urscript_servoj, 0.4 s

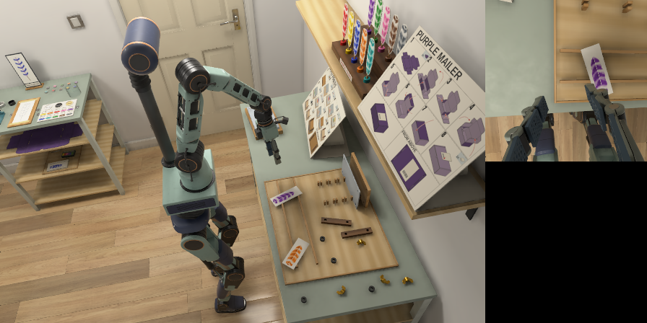R joints 11 9 33 133 -24 38 -154, 370 79 185, 11 -13 -99, 25 -96 16, 60. Torso joints 426. Base. Camera 222 -1045 1399, 0 68 -73, 98 -14 -12
servoj([0.1891, 0.1655, 0.5795, 2.3244, -0.4181, 0.6669, -2.6934])
rq_move(145)
set_torso([0.426])
set_base([0.000, 0.000, 0.0000])

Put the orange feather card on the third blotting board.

servoj([0.2839, 0.3542, 0.3500, 2.1724, -0.3635, 0.8545, -2.3396])
rq_move(136)
set_base([0.000, 0.000, -0.0001])
